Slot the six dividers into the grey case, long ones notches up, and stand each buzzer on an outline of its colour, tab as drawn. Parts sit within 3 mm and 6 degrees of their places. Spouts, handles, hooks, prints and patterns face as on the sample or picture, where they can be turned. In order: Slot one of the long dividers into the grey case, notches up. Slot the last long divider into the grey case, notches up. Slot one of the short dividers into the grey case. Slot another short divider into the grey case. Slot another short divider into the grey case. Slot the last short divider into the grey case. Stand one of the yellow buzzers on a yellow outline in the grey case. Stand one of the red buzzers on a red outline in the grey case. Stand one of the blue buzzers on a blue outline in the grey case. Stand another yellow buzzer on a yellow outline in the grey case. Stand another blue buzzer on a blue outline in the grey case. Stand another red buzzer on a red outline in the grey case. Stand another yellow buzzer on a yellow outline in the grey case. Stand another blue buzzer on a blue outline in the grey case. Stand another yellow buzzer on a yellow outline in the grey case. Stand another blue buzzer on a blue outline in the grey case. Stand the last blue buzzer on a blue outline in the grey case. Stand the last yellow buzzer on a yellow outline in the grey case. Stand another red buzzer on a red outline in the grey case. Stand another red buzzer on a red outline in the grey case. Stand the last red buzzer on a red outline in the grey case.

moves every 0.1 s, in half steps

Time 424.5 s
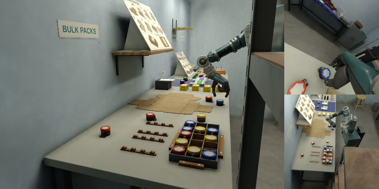C513 R612578552501600499588498453031t515515625i515578625m506543574r490540566l478539560e654489543

R497520499500492500500
R497520499500492500500
R499520498500494500500
R499516498
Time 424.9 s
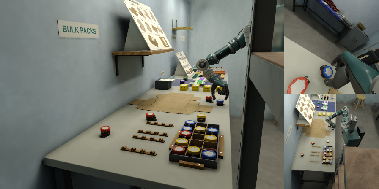C513 R611582552501600499591498458031t515515625i515578625m506543574r490540566l478539560e651490545

R501512497
R501508497t500503500i500497500
R499504498501498502500t500505500i500495500
R499500498t500505500
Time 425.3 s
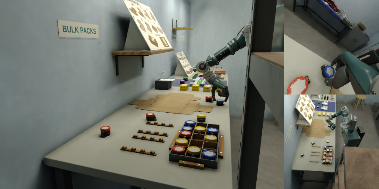C513 R611584552501600499591499458028t515517625i515576625m506543574r490540566l478539560e650490545

R499498498500498500500t500505500i500495500
Rt500505500i500495500
Rt500501500i500499500
Rt500505499i501494499m500500499r500500499l501500499
